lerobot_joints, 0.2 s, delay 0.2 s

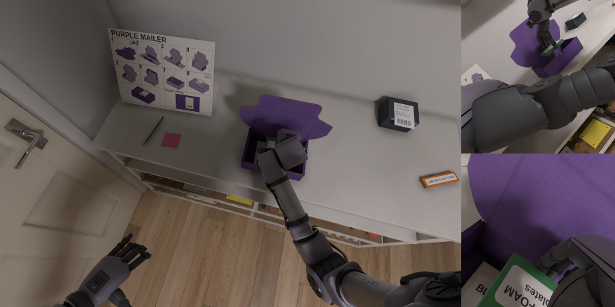R joints 1 0 103 -23 -75 40, 465 -337 921, 0 0 -100, 77 -64 0, 75, tips 15 4 124, 25 94 126, 5 94 125, -15 94 122, -37 89 109. L joints -32 40 137 64 -53 -40, 300 221 970, 13 -22 -97, -49 83 -26, 77, tips 120 3 40, 24 -89 123, 5 -87 120, -14 -84 117, -42 -112 96. Torso joints 651. Base. Camera 215 -26 1662, 38 -18 -91, -42 -91 0
{"right_j1.pos": 0.6, "right_j2.pos": 0.2, "right_j3.pos": 102.7, "right_j4.pos": -23.5, "right_j5.pos": -74.6, "right_j6.pos": 40.1, "right_grip.pos": 78, "right_thumb_x.pos": 15.3, "right_thumb_y.pos": 4.2, "right_thumb_z.pos": 124.4, "right_index_x.pos": 24.8, "right_index_y.pos": 93.7, "right_index_z.pos": 126.0, "right_middle_x.pos": 5.0, "right_middle_y.pos": 93.7, "right_middle_z.pos": 125.1, "right_ring_x.pos": -15.0, "right_ring_y.pos": 93.9, "right_ring_z.pos": 121.7, "right_little_x.pos": -36.9, "right_little_y.pos": 88.9, "right_little_z.pos": 108.8, "left_j1.pos": -31.7, "left_j2.pos": 40.0, "left_j3.pos": 136.7, "left_j4.pos": 64.4, "left_j5.pos": -53.3, "left_j6.pos": -40.4, "left_grip.pos": 80, "left_thumb_x.pos": 119.9, "left_thumb_y.pos": 3.5, "left_thumb_z.pos": 39.9, "left_index_x.pos": 24.4, "left_index_y.pos": -88.8, "left_index_z.pos": 122.9, "left_middle_x.pos": 5.0, "left_middle_y.pos": -87.4, "left_middle_z.pos": 119.9, "left_ring_x.pos": -14.2, "left_ring_y.pos": -84.4, "left_ring_z.pos": 116.8, "left_little_x.pos": -42.0, "left_little_y.pos": -112.3, "left_little_z.pos": 95.9, "t1.pos": 651.0, "forward.pos": 0.0, "left.pos": 0.0, "turn_left.pos": 0.0}

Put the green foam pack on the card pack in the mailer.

{"right_j1.pos": 3.0, "right_j2.pos": -0.8, "right_j3.pos": 99.2, "right_j4.pos": -24.1, "right_j5.pos": -73.4, "right_j6.pos": 40.1, "right_grip.pos": 62, "right_thumb_x.pos": 15.6, "right_thumb_y.pos": 19.4, "right_thumb_z.pos": 124.2, "right_index_x.pos": 24.0, "right_index_y.pos": 88.2, "right_index_z.pos": 126.4, "right_middle_x.pos": 5.0, "right_middle_y.pos": 87.2, "right_middle_z.pos": 125.1, "right_ring_x.pos": -15.0, "right_ring_y.pos": 90.1, "right_ring_z.pos": 122.4, "right_little_x.pos": -36.9, "right_little_y.pos": 89.7, "right_little_z.pos": 108.7, "left_j1.pos": -31.7, "left_j2.pos": 40.1, "left_j3.pos": 136.6, "left_j4.pos": 64.6, "left_j5.pos": -53.3, "left_j6.pos": -40.4, "left_grip.pos": 79, "left_thumb_x.pos": 120.1, "left_thumb_y.pos": 3.6, "left_thumb_z.pos": 40.2, "left_index_x.pos": 24.4, "left_index_y.pos": -88.6, "left_index_z.pos": 123.5, "left_middle_x.pos": 5.0, "left_middle_y.pos": -87.3, "left_middle_z.pos": 120.2, "left_ring_x.pos": -14.3, "left_ring_y.pos": -84.3, "left_ring_z.pos": 116.8, "left_little_x.pos": -42.1, "left_little_y.pos": -113.8, "left_little_z.pos": 94.4, "t1.pos": 651.0, "forward.pos": -0.1, "left.pos": 0.3, "turn_left.pos": 0.0}
